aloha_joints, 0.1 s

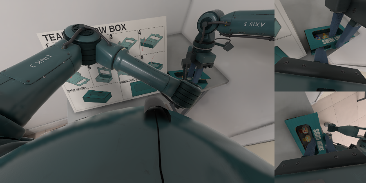R joints 101 34 -115 89 -70 85 125, 447 -190 876, -28 -8 -96, -93 -24 29, 33. L joints 81 -5 -105 102 -149 84 102, 418 -140 857, 70 -20 -69, -27 -96 1, 0. Torso joints 346. Base. Head 7 57. Camera 98 9 1260, 54 7 -84, 12 -99 0
[1.411, -0.084, -1.840, 1.781, -2.602, 1.468, 1.780, 0.00, 1.767, 0.593, -2.006, 1.562, -1.222, 1.492, 2.190, 0.30, 0.346, 0.000, 0.000, 0.000, 0.122, 0.995]

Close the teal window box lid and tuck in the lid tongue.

[1.402, -0.084, -1.846, 1.767, -2.591, 1.453, 1.773, 0.00, 1.791, 0.665, -2.012, 1.696, -1.330, 1.371, 2.265, 0.28, 0.345, 0.000, 0.000, 0.000, 0.122, 0.994]
